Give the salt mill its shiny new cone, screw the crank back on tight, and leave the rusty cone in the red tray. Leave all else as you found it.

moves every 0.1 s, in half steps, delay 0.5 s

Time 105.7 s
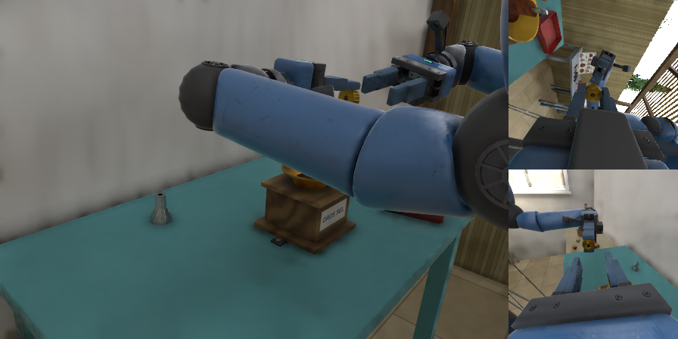C521 R549528411418521446442477578044e633519372 L536531398581515557512401508029e545519309

R487512509535490491500 L475548485480500531500
R487510509535490491500 L477548487479500529500
R488512508533490492500 L474548486479500529500
R488512511533488492500 L474546486480500531500
R488510511532488490500 L475546485480500531500
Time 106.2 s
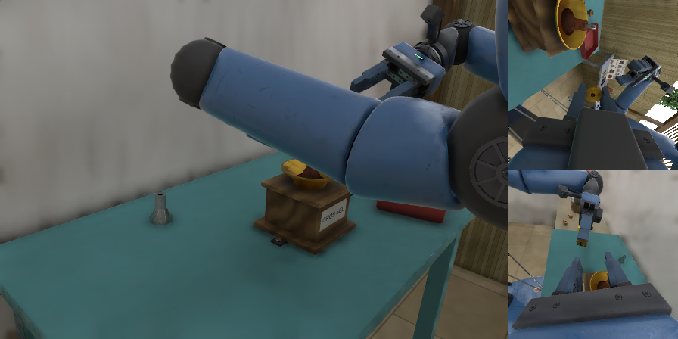C521 R545531414422542454438455565044e632519374 L530545394572548550539412527029e545519309

R487510509532490490500 L474546484480500531500
R487512509532488490500 L473544485479500529500
R490510510531484489500 L473544485479500529500
R490510510530482487500 L473544485480500531500
R490512510529482485500 L471544483480500531500
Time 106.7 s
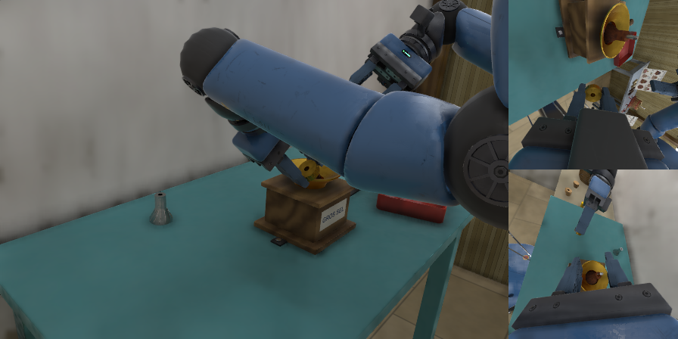C521 R542535417431562463428444541044e629519377 L523558390554575538562434543029e545519309

R488510511527482486500 L473544482479500529500
R490510510527482486500 L474542484480500531500
R490510510529482485500 L475540485480500531500
R490510510529482485500 L478536486479498529500
R488508511527482486500 L482540491484500523500
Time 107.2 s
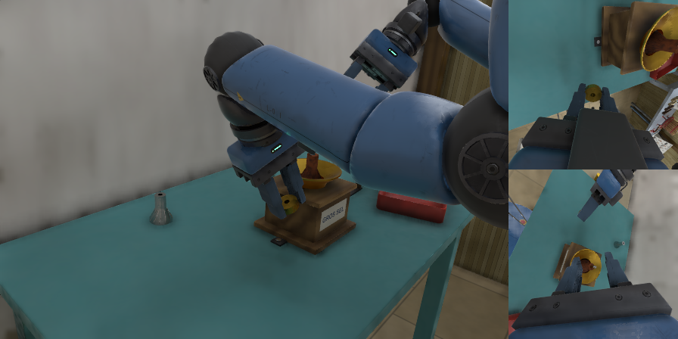C521 R538538419443578475418444513044e624518380 L515570386530593521577463553029e545519310

R490508510523480484500 L487552492492500513500
R490508510521478481500 L491552494
R490508510522478480500 L496538498
R490508510522478480500 L500522500
R491508508520478479500 L502512499
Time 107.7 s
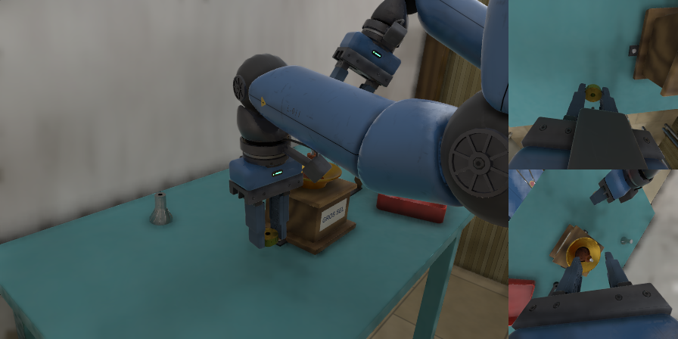C521 R535541422457590489412456484044e618517382 L508582382503600502582496557029e544519311

R492508510521478481500 L502506499
R494508509521478481500
R494508509518480483500
R493512507513486487500
R493516505507492493500
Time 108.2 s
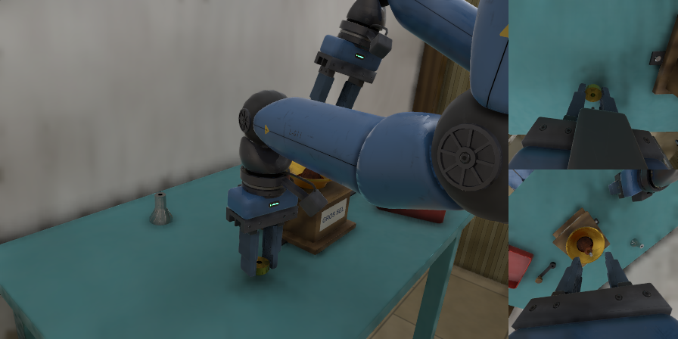C521 R532543425476597501412478459044e609514385 L507593381500600500582500557029e544519312

R497520502
R498520501
R500514500
R500508500
R500502500
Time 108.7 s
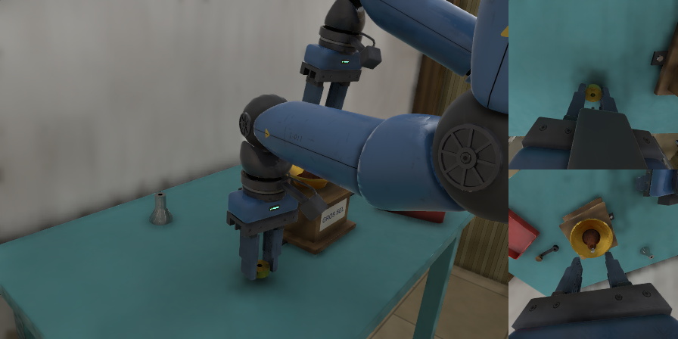C521 R530546427489599513418499442044e604512385 L507593381500600500582500557029e544519312

hold
hold
hold
hold
R500508500 L500506500
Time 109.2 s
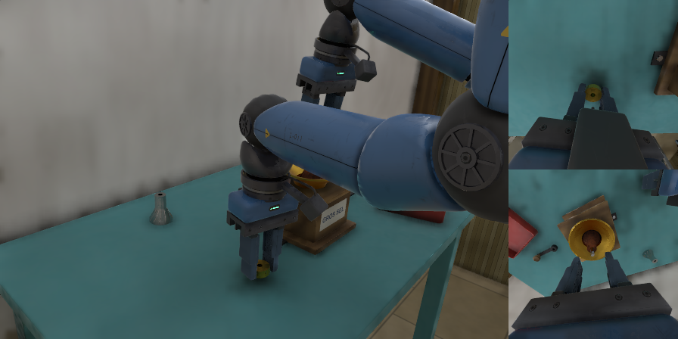C521 R530550427490599514419500442044e605513384 L507593381500600500582500557029e544519312

R500520500 L500514500
R502534499 L500514500
R500544500 L500510500500500500521
R500546500 L500504500
R500540500
R502528499
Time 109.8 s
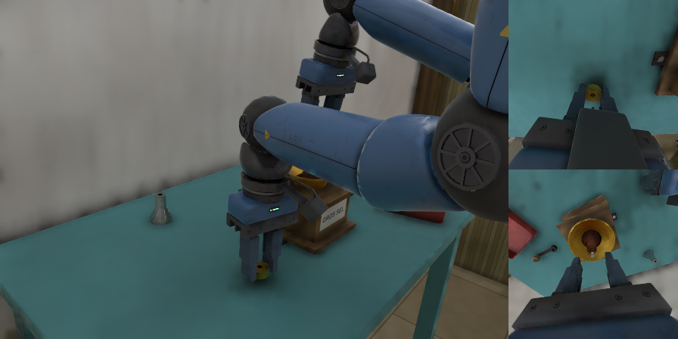C521 R530552428490599514419500442044e605513384 L507595381500600500582500557029e544519312

R502518499502500499460
R500512500502500499460
R500508500500500500460 L500498500500500500496
R500502500500500500462 L500488500503500501500
L500470500504500502500
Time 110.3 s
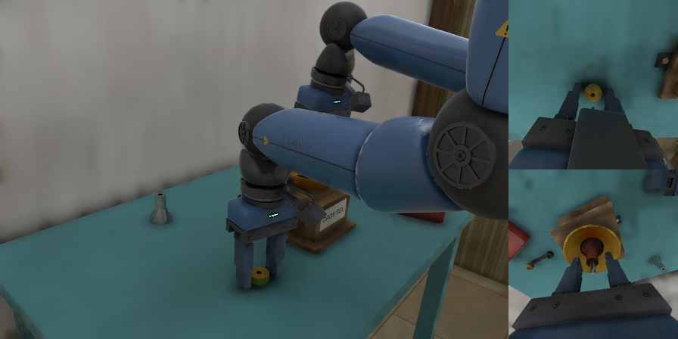C521 R530563428490599514419500442044e607514383 L507596381500600500582500557050e544519313

L500444500505500504500
L495424506509500506500
L475426527510500508500
L451438548511500509500
L431462566513500508500
